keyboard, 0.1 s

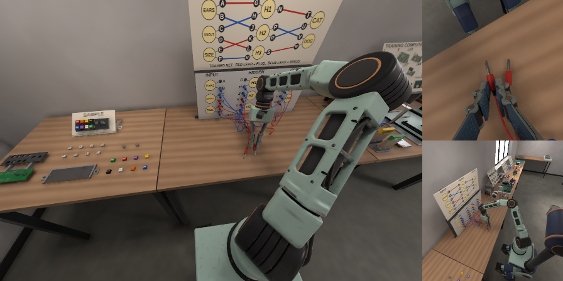R 221 533 470, -5 93 -37, -99 0 13, 13. Base. Head -7 47. Camera 592, 0 73 68, 100 0 0

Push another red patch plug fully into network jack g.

> a1 r14 w5 e8 x13
